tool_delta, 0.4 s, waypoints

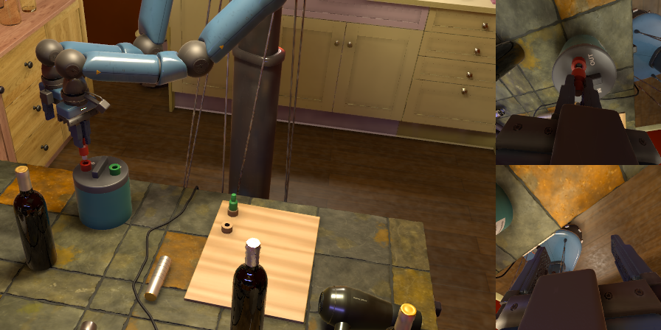R -522 887 1442, 0 100 0, -82 0 57, 94. L -404 826 1246, 0 100 0, 60 0 80, 14. Base. Camera 1072, 3 58 82, 100 -5 0

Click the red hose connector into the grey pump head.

R500500500 L500501521501501500486 B500500500
